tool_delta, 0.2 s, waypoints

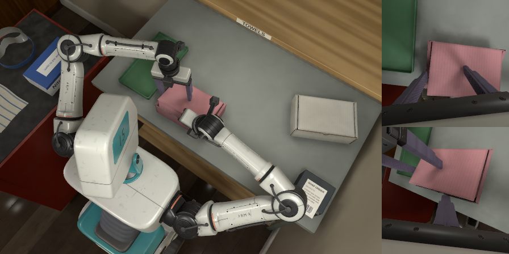R -14 1095 451, -28 87 41, 81 44 -39, 0. L -57 1102 573, 7 100 -4, 96 -8 -28, 100. Base. Camera 1204, 0 93 37, 100 0 0

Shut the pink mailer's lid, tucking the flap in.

R510516480496497501504 L504501500508501509499 B500500500
